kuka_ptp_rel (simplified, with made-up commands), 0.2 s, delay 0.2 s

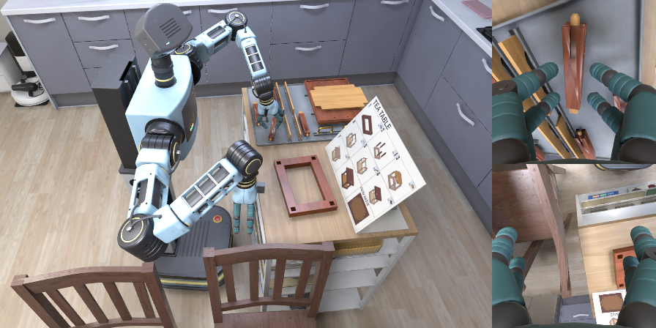R joints -1 86 26 130 -77 111 131, 326 -346 237, 0 0 -100, 0 100 0, 112, tips 19 -66 131, 19 66 131, -19 66 131, -19 -66 131. L joints 105 59 -121 130 -108 74 -114, 403 222 63, 19 11 -97, -97 14 -18, 31, tips 19 24 131, 19 -24 131, -19 -24 131, -19 24 131. Torso joints 679. Base. Camera 369 -906 1076, -5 66 -75, 100 7 0

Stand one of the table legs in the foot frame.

R: PTP_REL {A1 0.01, A2 -0.06, A3 0.03, A4 0.03, A5 -0.02, A6 0.06, A7 0.02}
L: PTP_REL {A1 -1.49, A2 -0.46, A3 -0.61, A4 -1.33, A5 -1.18, A6 -1.18, A7 0.05}
L: GRIP(29.8)
L: SET_thumb({thumb_x 0.0, thumb_y -2.4, thumb_z 0.4})
L: SET_index({index_x 0.0, index_y 2.5, index_z 0.2})
L: SET_middle({middle_x 0.0, middle_y 2.5, middle_z 0.2})
L: SET_ring({ring_x 0.0, ring_y -3.1, ring_z 0.5})
